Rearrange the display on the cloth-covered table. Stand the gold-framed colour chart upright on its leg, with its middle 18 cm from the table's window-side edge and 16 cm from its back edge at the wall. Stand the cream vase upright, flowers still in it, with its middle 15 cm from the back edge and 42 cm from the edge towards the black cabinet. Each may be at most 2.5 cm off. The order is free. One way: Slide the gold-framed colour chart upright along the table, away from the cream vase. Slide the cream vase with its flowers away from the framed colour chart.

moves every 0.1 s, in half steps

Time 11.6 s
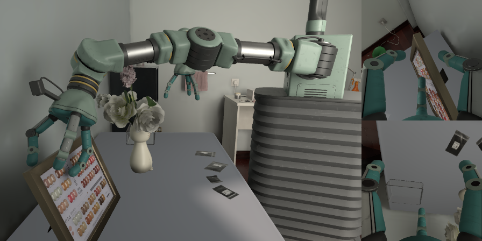C512 R505534537500600500470500405142t500418647i571541647m429541647e553483589 L443546365484581444401484505069t500543646i537479647m463479647e516488430

L509438544
L518436551504498496500
L535434560512496486500
L555436569519492474500
L569436578525490465500
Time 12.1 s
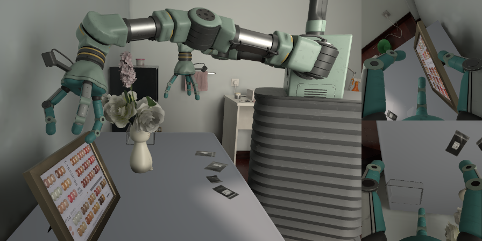C512 R505534537500600500470500405142t500418647i571541647m429541647e553483589 L449531378494586450400494502069t500543646i537479647m463479647e516475440

L577438581529486461500
L585442582534484460500
L594450582537480457500
L600458582539476457500
L601468581541472459500
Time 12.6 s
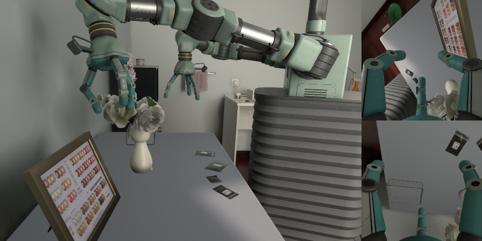C512 R505534537500600500470500405142t500418647i571541647m429541647e553483589 L468520396527593475404525491069t500543646i537479647m463479647e517469440

L601480578543468462500e507488487
L597494576545464469500
L593506578545460474500
L587522575543456484500
L582538572538454494500
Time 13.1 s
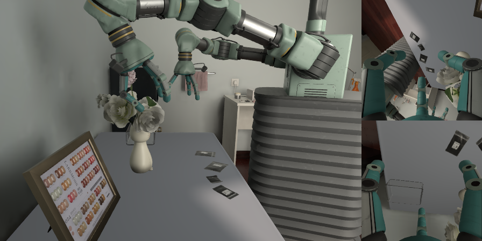C512 R505534537500600500470500405142t500418647i571541647m429541647e553483589 L487521414545588516415548477069t500543646i537479647m463479647e520461442

L577554567534454507500t500494500i494503500m506503500
L570568563528456518500t500488500i489506500m510506500
L565580560522458532500t500488500m511506500
L555590555514460541500t500488500i489506500m511506500
L544598552509462550500t500498500i496502499m503502499
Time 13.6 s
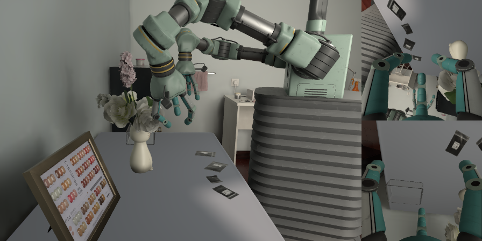C512 R505534537500600500470500405142t500418647i571541647m429541647e553483589 L500538428518588544417537459041t500528646i525485647m475485647e522455455

L530602549504466554500t500494498i491506497m509505497e491532563
L514602547500470558500t500499500i498501500m502501500
L500600547498476559500t500494499i493504498m507504498
L486596546498480562500t500499501i501499501m500500501
L475590549497484564500t500498499i496502499m504502499
